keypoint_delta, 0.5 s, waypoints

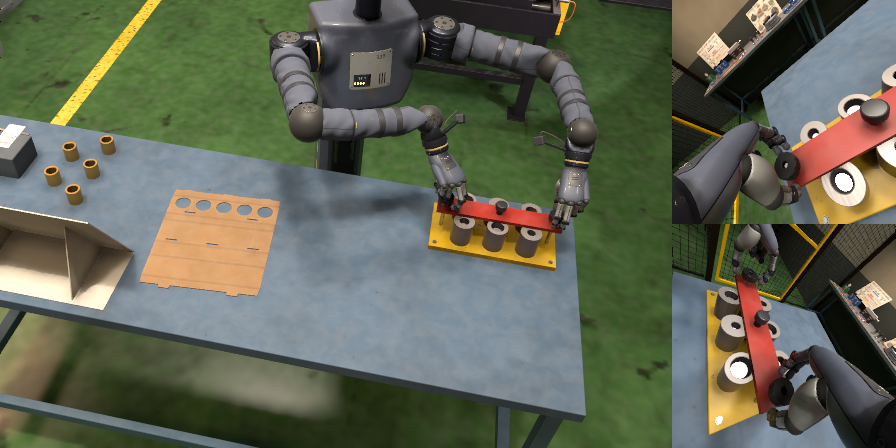R 362 1250 1315, -1 100 0, 60 0 -80, 51, tips 15 13 124, 24 79 125, 7 80 126, -10 40 62, -21 39 57. L 644 1249 1260, 1 100 0, 16 0 99, 51, tips 15 -13 124, 24 -80 126, 6 -80 126, -10 -40 64, -22 -40 56. Base. Camera 1371, 4 72 69, 100 -5 0

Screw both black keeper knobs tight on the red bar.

R499500499477500451524500550t500501500i500501500m499500500r500500503l500500503 L501501500447500481551499516t500499500i499500500m500500500r500500502l500500503 B500500499
